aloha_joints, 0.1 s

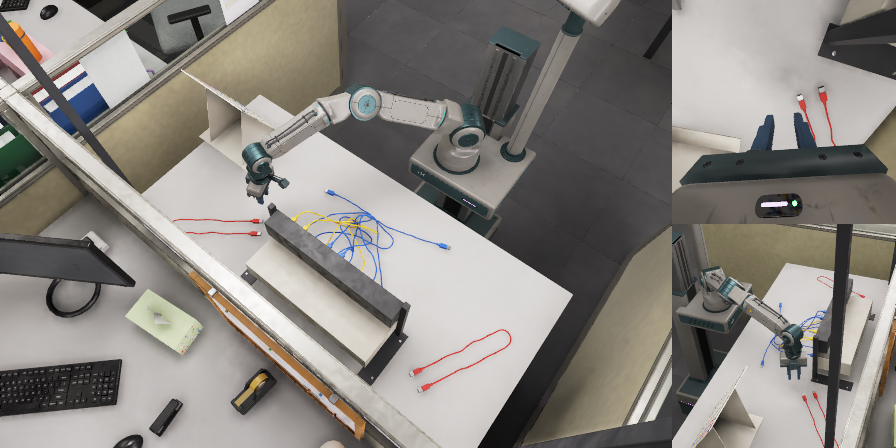R joints 50 61 40 51 -39 74 -128, 634 -404 120, 4 -9 -99, 94 34 1, 28. Torso joints 498. Base. Camera 1088 348 1431, -35 -33 -88, -63 77 -4
[0.866, 1.062, 0.691, 0.886, -0.683, 1.285, -2.230, 0.25, 0.498, 0.000, 0.000, 0.000]

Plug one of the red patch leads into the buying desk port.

[0.810, 1.165, 0.698, 0.728, -0.726, 1.276, -2.420, 0.25, 0.498, 0.000, 0.000, 0.000]
